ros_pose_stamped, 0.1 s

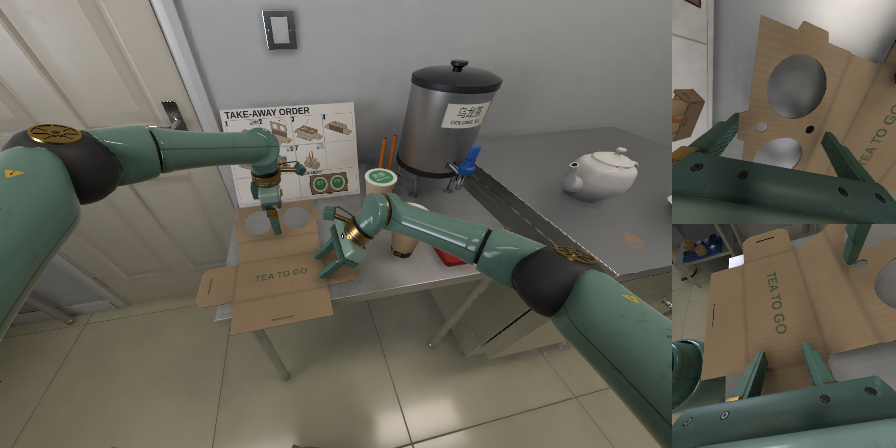R 516 102 17, -23 62 -75, 94 35 0, 48. L 637 257 58, 5 3 -100, -93 -35 -6, 110. Base. Camera 186 13 488, 71 11 -69, 15 -99 0
right_pose: {position: {x: 0.5159, y: 0.1017, z: 0.0172}, orientation: {x: -0.533, y: -0.768, z: -0.202, w: 0.292}}
right_gripper: {position: 0.0484}
left_pose: {position: {x: 0.6369, y: 0.2569, z: 0.0581}, orientation: {x: -0.823, y: 0.568, z: -0.012, w: 0.026}}
left_gripper: {position: 0.1100}
base: {forward: 0.0000, left: 0.0000, turn_left: 0.000}

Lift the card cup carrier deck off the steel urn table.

right_pose: {position: {x: 0.5160, y: 0.1021, z: 0.0130}, orientation: {x: -0.534, y: -0.769, z: -0.201, w: 0.289}}
left_pose: {position: {x: 0.6051, y: 0.2392, z: 0.0984}, orientation: {x: -0.821, y: 0.567, z: -0.016, w: 0.064}}
base: {forward: 0.0000, left: 0.0000, turn_left: -0.001}
